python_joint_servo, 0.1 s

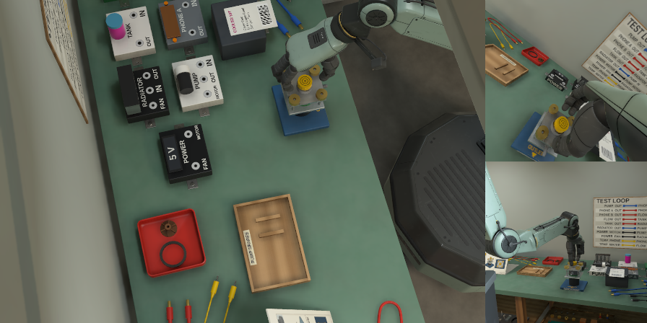R joints 45 11 91 15 -68 -24, 525 -351 154, 0 0 -100, 93 -37 0, 60, tips 19 17 148, 31 95 150, 8 96 150, -13 48 80. Torso joints 825. Base. Camera 1046 186 1591, -20 -29 -94, -84 54 1
arm.servo_j([0.784, 0.195, 1.590, 0.256, -1.189, -0.427])
arm.gripper.move(0.060)
arm.move_thumb(0.019, 0.017, 0.148)
arm.move_index(0.031, 0.095, 0.150)
arm.move_middle(0.008, 0.096, 0.150)
arm.move_ring(-0.013, 0.048, 0.080)
torso.move(0.825)
base.move(0.000, 0.000, 0.000)

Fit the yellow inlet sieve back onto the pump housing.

arm.servo_j([0.784, 0.199, 1.622, 0.252, -1.226, -0.417])
arm.move_thumb(0.019, 0.017, 0.149)
arm.move_middle(0.008, 0.096, 0.149)
